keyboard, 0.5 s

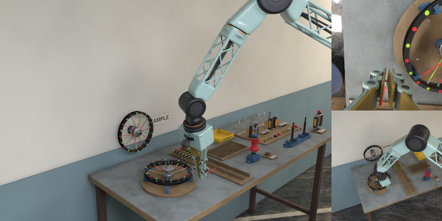R 150 653 1295, 15 96 23, -67 -7 73, 5. Base. Camera 733, 0 28 96, 100 0 0

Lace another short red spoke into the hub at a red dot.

> a99 f1 s103 i1 j1 x5
